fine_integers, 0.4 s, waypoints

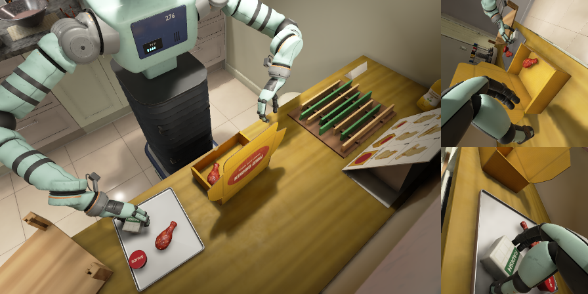R 485 -368 767, 12 -2 -99, 68 73 7, 63, tips 13 1 105, 18 77 105, 4 76 105. L 500 142 895, 34 3 -94, -16 99 -3, 40, tips 13 -13 104, 18 -65 105, 4 -65 106. Base. Camera 822 -278 1445, -47 33 -82, 60 80 -3
48456,-36847,76717,11199,28028,434,6266,1296,148,10457,1826,7698,10547,355,7648,10504,49977,14206,89467,-2347,27817,45,3960,1257,-1326,10441,1796,-6547,10523,379,-6543,10552,0,0,0

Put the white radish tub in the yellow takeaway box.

48468,-36856,76665,11201,28017,427,5280,1296,647,10457,1726,7298,10547,355,7148,10504,49979,14184,89465,-2344,27809,50,3937,1187,-1359,10442,1792,-6585,10525,381,-6549,10548,14,0,0
